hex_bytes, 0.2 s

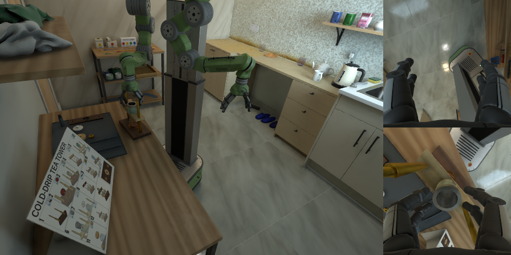R -313 610 1092, 0 100 0, 100 0 -3, 66, tips 19 -41 146, 18 41 146, -18 41 146, -18 -41 146. L 281 555 1009, 0 100 0, -99 0 -16, 126, tips 18 74 147, 18 -74 147, -18 -74 147, -18 74 147. Base. Camera 791, 4 57 82, 100 -7 0

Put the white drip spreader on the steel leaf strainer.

80680479D800800800792800800800800800800800800800800800800800800800800800800000800800800800800800800800800800800800800800800
